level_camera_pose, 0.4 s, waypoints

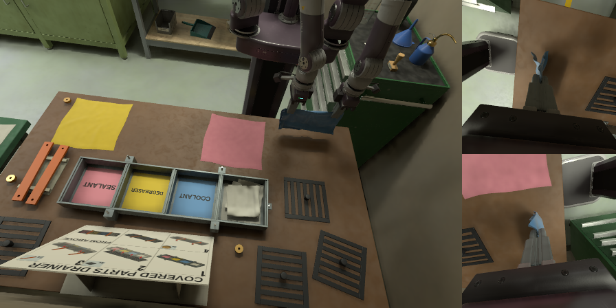R 291 665 632, 0 100 -1, 9 1 100, 3. L 470 666 621, 0 100 0, -9 0 -100, 2. Base. Camera 812, 7 85 53, 100 -8 0
R573666408500600499509501600003 L617666405500600500491500400002 B500500500

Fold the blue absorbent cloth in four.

R573666409500600499509501600004 L617666406500600501491501400001
